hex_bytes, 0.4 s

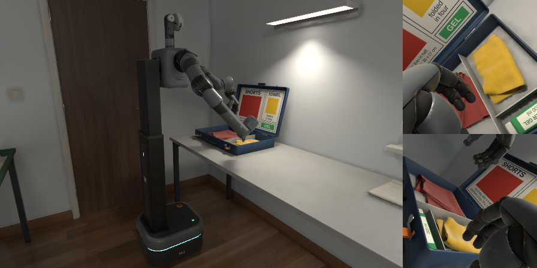R 269 402 1443, 3 90 44, 8 -44 90, 39, tips 17 19 123, 26 75 125, 6 75 124, -15 75 121. L 205 282 1648, -31 95 2, -77 -25 -58, 54, tips 16 -12 124, 27 -82 124, 6 -82 125, -16 -82 121. Base. Camera 561, 0 26 97, 100 0 0

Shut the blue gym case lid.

7FE7F87F28008008009678008008008008008008008008008008008007D683D72480080080070D800800800800800800800800800800800800800800800
